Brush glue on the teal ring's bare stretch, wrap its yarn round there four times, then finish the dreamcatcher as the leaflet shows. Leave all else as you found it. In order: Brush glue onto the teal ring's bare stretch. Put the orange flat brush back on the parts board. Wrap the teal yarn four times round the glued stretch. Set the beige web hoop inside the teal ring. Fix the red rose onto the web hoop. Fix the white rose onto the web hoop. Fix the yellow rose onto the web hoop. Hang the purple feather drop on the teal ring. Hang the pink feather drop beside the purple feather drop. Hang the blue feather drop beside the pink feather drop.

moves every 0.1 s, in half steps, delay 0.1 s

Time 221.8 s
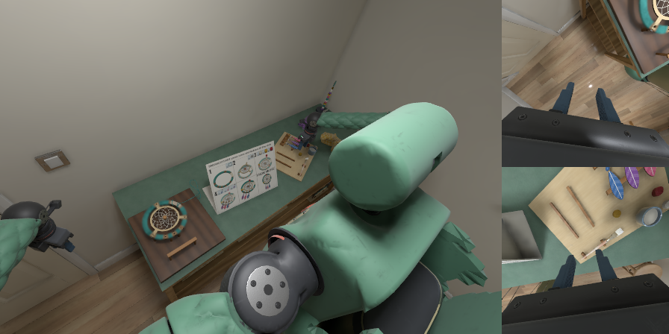C550 R620741499500600499578501562038e717630439 L375717320500600500598500481042e407624203

R559530584
R559530584
R557530584e473518525
R557530584
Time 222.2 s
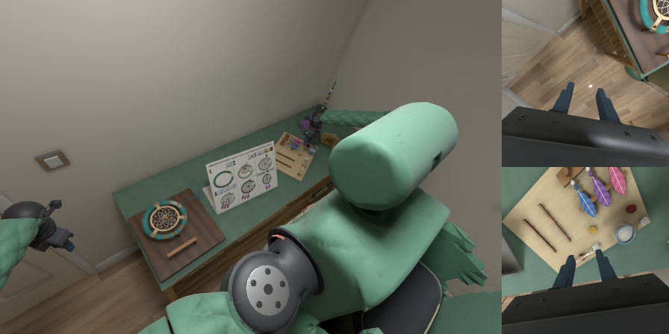C550 R633748518500600499578501562038e715633441 L375717320500600500598500481042e407624203

R558530588
R558532582
R555534580
R551540572
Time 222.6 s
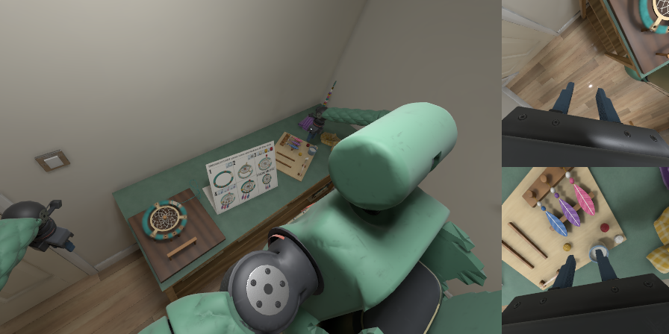C550 R646755537500600499578501562038e709638446 L375716320500600500598500481042e407624203

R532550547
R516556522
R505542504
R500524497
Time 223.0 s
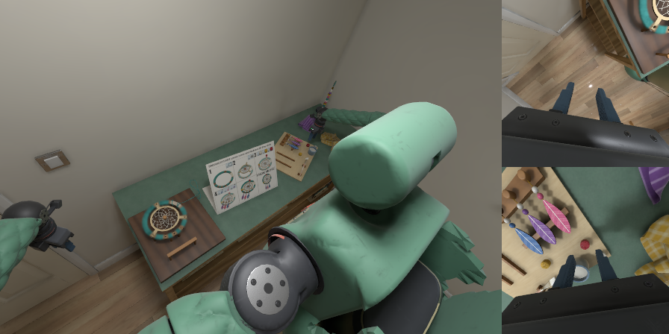C550 R653767549500600499578501562038e701646451 L375716320500600500598500481042e407624203

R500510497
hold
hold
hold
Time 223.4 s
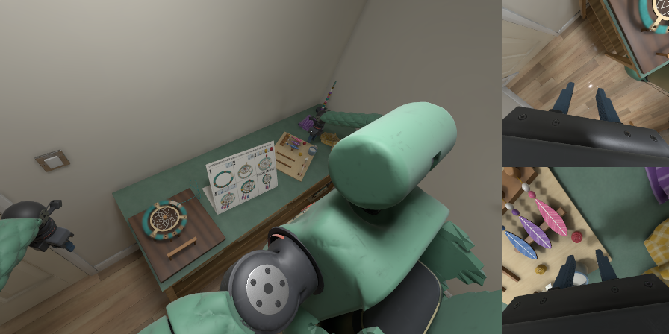C550 R654771549500600500578500562038e700648452 L375716320500600500598500481042e407624202

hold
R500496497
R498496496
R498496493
